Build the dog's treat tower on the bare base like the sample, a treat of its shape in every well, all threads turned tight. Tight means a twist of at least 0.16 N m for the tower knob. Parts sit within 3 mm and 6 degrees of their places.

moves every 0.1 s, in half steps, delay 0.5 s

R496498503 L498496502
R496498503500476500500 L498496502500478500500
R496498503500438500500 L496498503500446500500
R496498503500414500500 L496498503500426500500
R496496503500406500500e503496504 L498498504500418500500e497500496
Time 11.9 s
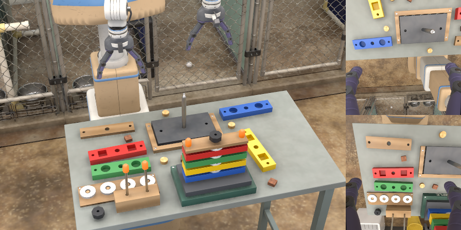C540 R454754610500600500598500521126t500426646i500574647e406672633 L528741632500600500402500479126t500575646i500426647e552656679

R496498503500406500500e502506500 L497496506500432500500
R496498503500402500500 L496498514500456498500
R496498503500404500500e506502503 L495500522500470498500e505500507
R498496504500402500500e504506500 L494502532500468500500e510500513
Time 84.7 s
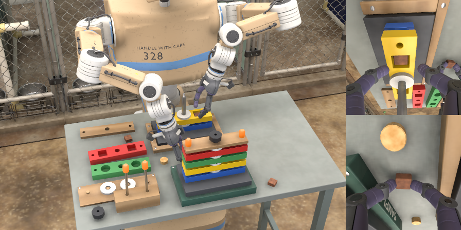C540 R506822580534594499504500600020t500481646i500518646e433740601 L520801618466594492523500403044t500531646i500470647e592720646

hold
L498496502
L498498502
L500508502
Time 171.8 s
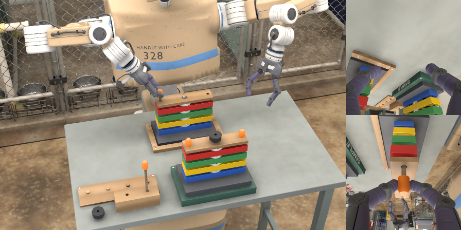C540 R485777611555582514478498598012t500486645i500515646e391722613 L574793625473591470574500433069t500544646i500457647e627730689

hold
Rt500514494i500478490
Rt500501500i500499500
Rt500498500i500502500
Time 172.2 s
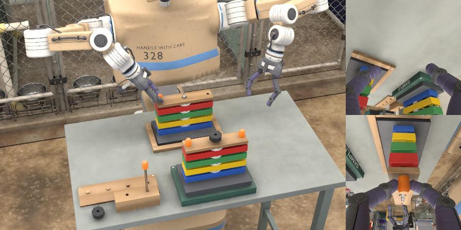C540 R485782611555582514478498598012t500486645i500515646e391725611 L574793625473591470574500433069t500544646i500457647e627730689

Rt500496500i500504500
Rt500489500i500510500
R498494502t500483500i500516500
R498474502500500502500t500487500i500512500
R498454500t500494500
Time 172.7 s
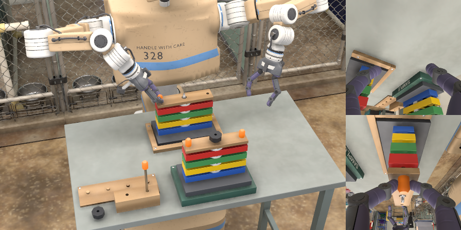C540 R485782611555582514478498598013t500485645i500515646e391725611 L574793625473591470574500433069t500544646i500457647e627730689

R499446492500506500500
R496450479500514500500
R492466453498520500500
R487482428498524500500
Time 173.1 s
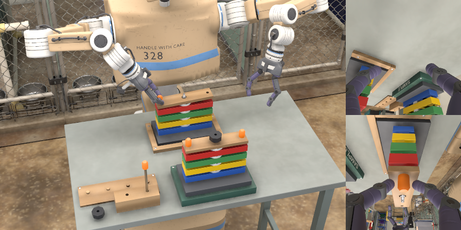C540 R485782611555582514478498598033t500475646i500524646e391725612 L574793625473591470574500433069t500544646i500457647e627730689

R485494410500528500500
R484502401500532500500
R486504400498534500500e515498494
R484504397496534500500
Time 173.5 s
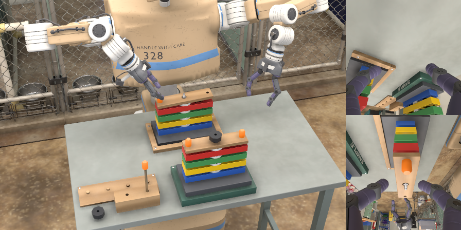C540 R485772608555583511484498599046t500469645i500531646e391720614 L574793625473591470574500433069t500544646i500457647e627730689

R484504397496532502500
R484506397498532502500
R486506398498534500500
R486504398498534500500
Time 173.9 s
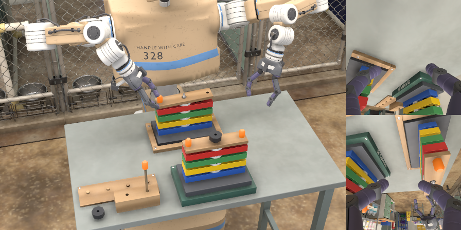C540 R482771588556583500505497600046t500469645i500531646e393720613 L574793625473591470574500433069t500544646i500457647e627730689

R484504397498534502500
R486504398498532502500
R487506406496530502500
R488508416496528500500
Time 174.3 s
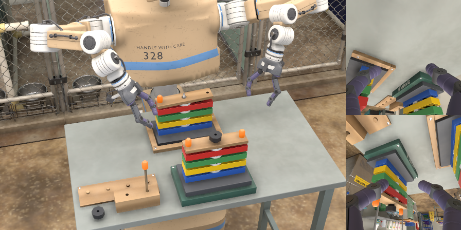C540 R479772569555583488524498597046t500469645i500531646e397720611 L574793625473591470574500433069t500544646i500457647e627730689

R491516439498524500500
R494518463498516500500
R496514481
hold
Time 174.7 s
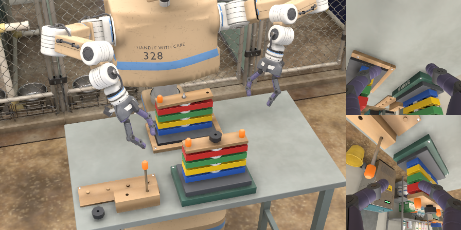C540 R477773547550583476546498589046t500469645i500531646e407721608 L574793625473591470574500433069t500544646i500457647e627730689

hold
hold
hold
R498510504t500505500i500495500
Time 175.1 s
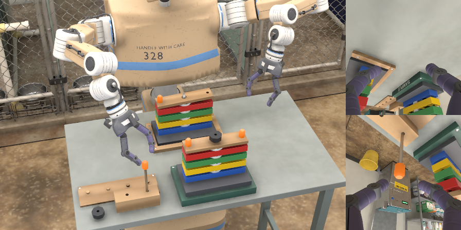C540 R475777533545583468559499580046t500469645i500531646e416723605 L574793625473591470574500433069t500544646i500457647e627730689

R498522504500502500500t500511500i500489500
R496526503t500511500i500489500
R496524503t500511500i500489500
R498514504500500502500t500510500i500489500
Rt500506498i500490497
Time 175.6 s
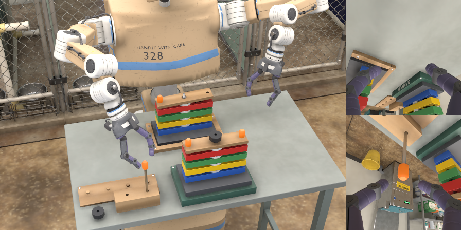C540 R475777532545583466560500580046t500469645i500531646e416724605 L574793625473591470574500433069t500544646i500457647e627730689

Rt500503500i500500501
Rt500509496i500486494
Rt500520491i500471486
Rt500527485i500459474
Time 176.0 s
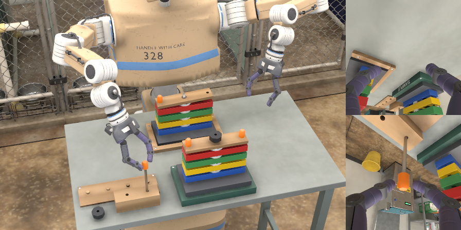C540 R475782532545583466561500579024t500480646i500521646e414727604 L574793625473591470574500433069t500544646i500457647e627730689

Ri500461475
Rt500527485
hold
R498494502
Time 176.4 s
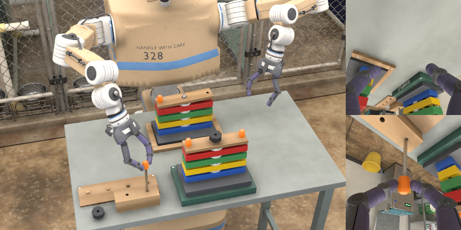C540 R475783532544583466561500579015t500485645i500517647e415727604 L574793625473591470574500433069t500544646i500457647e627730689

R496476502
R498454504
R499434506500498500500
R503422512500494500500
R514422532498492500500
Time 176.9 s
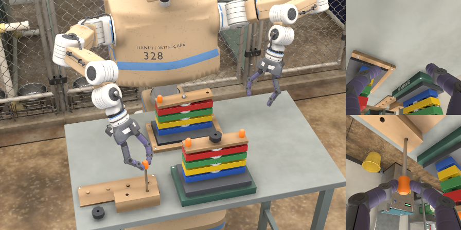C540 R475783532544583466561500579012t500486645i500515646e415727604 L574793625473591470574500433069t500544646i500457647e627730689

R530434556498488500500
R541446579500486500500e485462522
R546458590500486500500
R549462593500484500500
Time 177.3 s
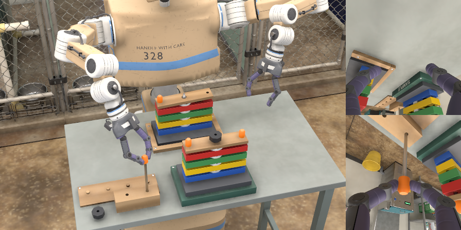C540 R475776532544583467560500580012t500486645i500515646e417723605 L574793625473591470574500433069t500544646i500457647e627730689

R549462593500484500500
R551464593500484500500
R549464593500484500500
R551462595500484500500
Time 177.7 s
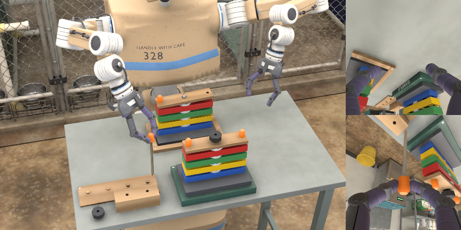C540 R481762542547583469554501584012t500486645i500515646e417714609 L574793625473591470574500433069t500544646i500457647e627730689

R551462595500484500500
R551462593500484498500
R551462593502484498500
R549466593502484500500
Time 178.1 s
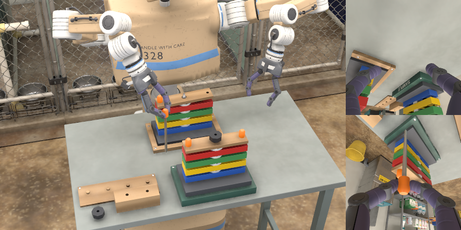C540 R492754561549583474545502589012t500486645i500515646e415709613 L574793625473591470574500433069t500544646i500457647e627730689

R549468593500484500500
R551476595500484500500e532480522
R551486597500484498500e534484520
R551496595500484498500
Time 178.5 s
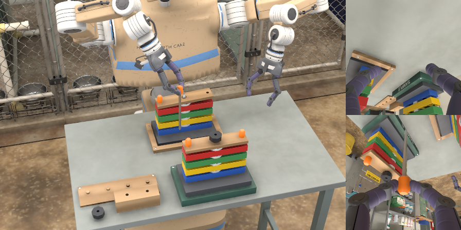C540 R503747581552583479534503594012t500486645i500515646e418704617 L575793625473591470574500433069t500544646i500457647e627730689

R550502589500484498500
R540506573500488500500
R528506556500494500500
R514502534
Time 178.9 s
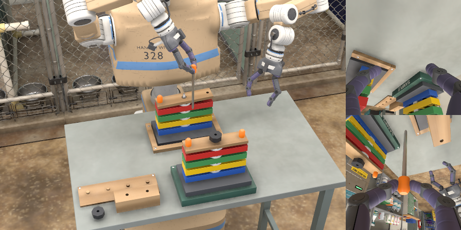C540 R514741600554583485524502597012t500486645i500515646e425699621 L575793625473591470574500433069t500544646i500457647e627730689

hold
R498498502500498498500
hold
hold
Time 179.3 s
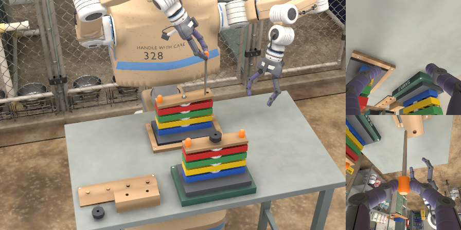C540 R525741618555583490514503599012t500486645i500515646e432698624 L575793625473591470574500433069t500544646i500457647e626730689

R496498502502500502500
R496500502504500502500
R498506502
R498510502
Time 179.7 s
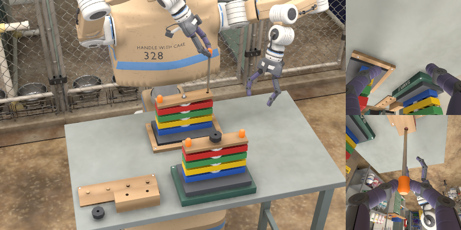C540 R527742622556582491513503599012t500486645i500515646e434698625 L574793625473591470574500433069t500544646i500457647e626730689

R496512502
R496514502
R496516502
R498520502
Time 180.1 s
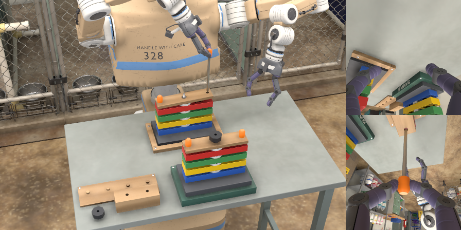C540 R527742621555583492513502599012t500486645i500515646e435698625 L575793625473591470574500433069t500544646i500457647e626730689

R498528502
R496538503
R496548502
R496558502
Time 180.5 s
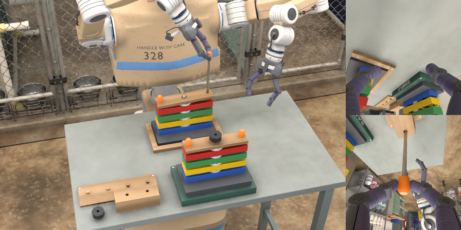C540 R527746621555583492512501599012t500486645i500515646e435700623 L574793625473591470574500433069t500544646i500457647e626730689

R498564502
R498564502e507528479
R498564502
R496562502
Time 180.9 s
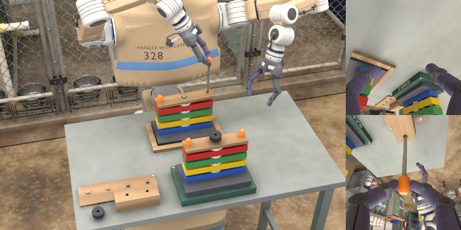C540 R527753621555583492513501599012t500486645i500515646e435704619 L575793625473591470574500433069t500544646i500457647e626730689

R496556502
R496546502
R496536503
R498526504
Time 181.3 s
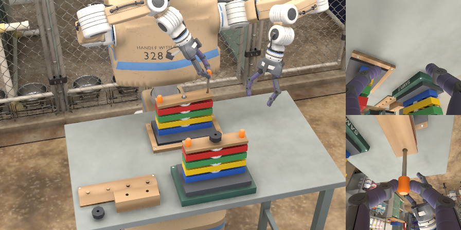C540 R527767621555583492513501599012t500486645i500515646e436710614 L575793625473591470574500433069t500544646i500457647e626730689

R498516502
R498508502
R496502502
hold
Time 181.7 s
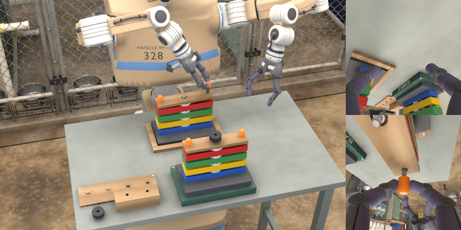C540 R527779621555583492513501599012t500486645i500515646e437716610 L575793625473591470574500433069t500544646i500457647e626730689

hold
R498498502
Rt500521490i500469484
Rt500507497i500489496
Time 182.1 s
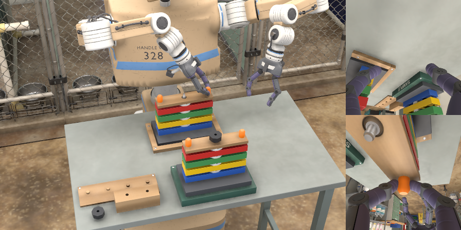C540 R527782621555583492513501599012t500486645i500515646e437717610 L575793625473591470574500433069t500544646i500457647e626730689

R498498502500500502500t500499500i500501500
Rt500497500i500503500
R498498502500500500500t500495500i500504500
Rt500485500i500514500
R494494501t500485501i500516500
R483476504t500490501i500515500
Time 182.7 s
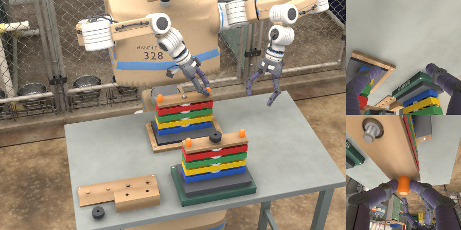C540 R527782621555583492513501599013t500486645i500515646e437717610 L575793625473591470574500433069t500544646i500457647e626730689

R471458505500502500500i500506500
R458450501500506500500i500500501
R449454490500510500500i500497500
R441474471500514500500
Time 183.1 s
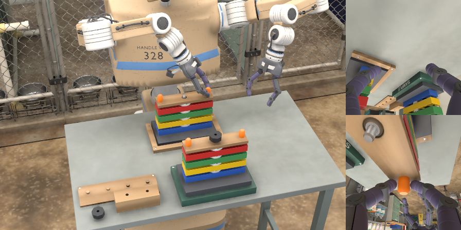C540 R527782621554584492513501599031t500475645i500523646e437717610 L575793625473591470574500433069t500544646i500457647e626730689

R436498450500516500500e440502495
R433516434500520500500
R430524425500522500500
R431528423500522500500
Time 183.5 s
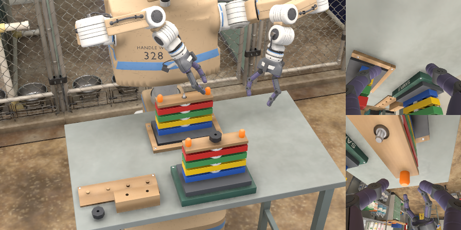C540 R522776621554583491514501599047t500469646i500533646e432713611 L575793625473591470574500433069t500544646i500457647e626730689

R429528421500522500500
R429530423500522502500
R429530423500522500500
R431528423500522500500
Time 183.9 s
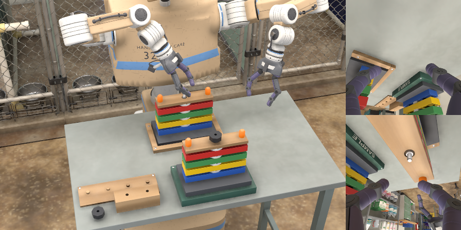C540 R509774612553583485526501597045t500469646i500531646e419713610 L574793625473591470574500433069t500544646i500457647e626729689

R431526423498522500500
R431528423498522500500e457526507
R431528423500522500500
R432528425500522500500
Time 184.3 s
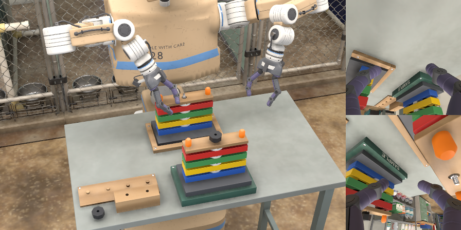C540 R493781593550583476542501591045t500469646i500531646e403723608 L574793625473591470574500433069t500544646i500457647e627730689

R433528423498522500500
R431530421498522500500
R431528423498522500500
R430528425500522500500
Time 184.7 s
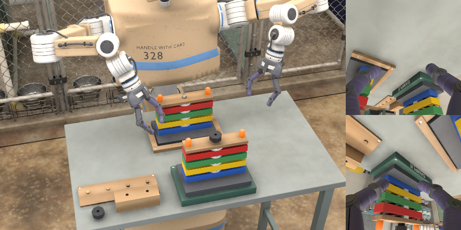C540 R481787578546583470554500584045t500469646i500530646e395727608 L574793625473591470574500433069t500544646i500457647e627730689

R431528423500522500500
R433526423498522500500
R433528423498524500500e505512495
R433528423498524500500
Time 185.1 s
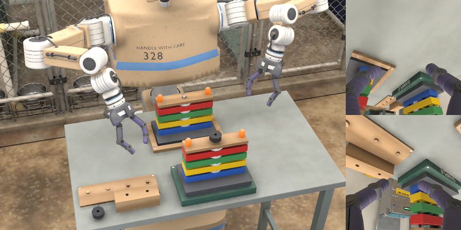C540 R467793561542583463566500575045t500469646i500530646e389733609 L574793625473591470574500433069t500544646i500457647e627730689

R437528424498522500500
R448538427498520500500
R464546431498520500500
R485548444498516502500
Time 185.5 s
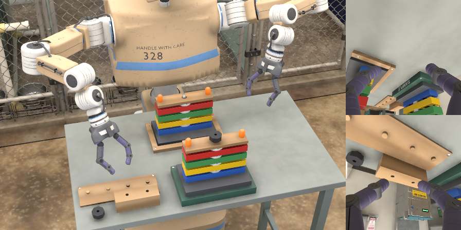C540 R452800544536583458577499564045t500469646i500530646e386738610 L574793625473591470574500433069t500544646i500457647e627730689

R501540462498512502500
R506522483
R504506497
hold
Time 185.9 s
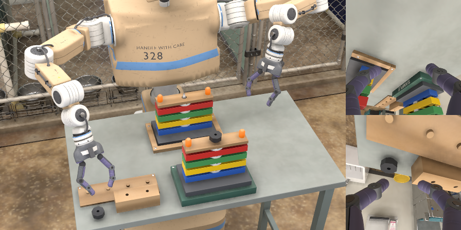C540 R439807528529583452586499551045t500469646i500530646e389742607 L574793625473591470574500433069t500544646i500457647e627730689

hold
hold
hold
hold
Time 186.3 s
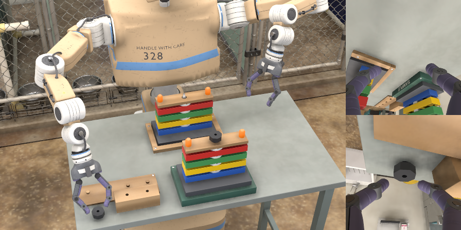C540 R437816519524583450590500543045t500469646i500530646e397747603 L574793625473591470574500433069t500544646i500457647e627730689

R502496504
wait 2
R500496502
hold
R500502502
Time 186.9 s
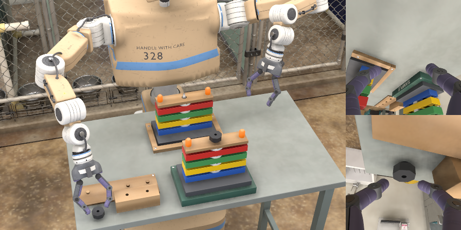C540 R437816519524583449590500543045t500469646i500530646e397747603 L574793625473591470574500433069t500544646i500457647e627730689

R500514504
R500522504
R500524502
R500518502
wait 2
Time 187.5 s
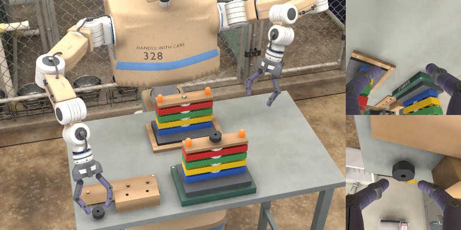C540 R438816519524583449590500543045t500469646i500530646e397747603 L574793625473591470574500433069t500544646i500457647e627730689

hold
hold
hold
R498498504
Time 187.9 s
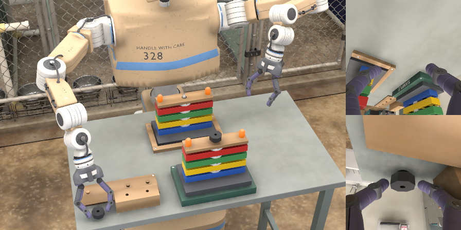C540 R438821519524583450590500543045t500469646i500530646e398750603 L574793625473591470574500433069t500544646i500457647e627730689

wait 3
Rt500505500i500495500
hold
Rt500505500
Rt500505500i500496500
Rt500505500i500496500
R500492502t500505499i500493499
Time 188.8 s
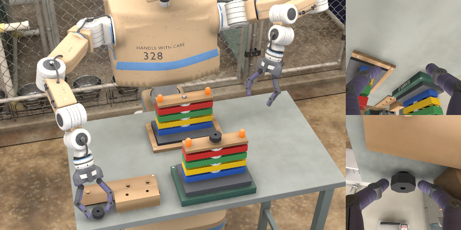C540 R437821519524583449590500543045t500469646i500530646e397750603 L574793625473591470574500433069t500544646i500457647e627730689

R500476504502498500500t500516494i500476492
R501454506500494500500t500525488i500462482
R508432517500488500500t500526488i500462481
R518420532500482500500t500525489
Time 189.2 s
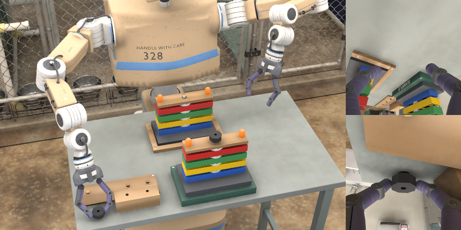C540 R437821519524583449590500543035t500474646i500526646e397750603 L574793625473591470574500433069t500544646i500457647e627730689

R532428552500478500500t500524490i500462482
R546440570500478500500i500463483e474466517
R555452581500478500500e478470515
R558462588502476500500e482476514
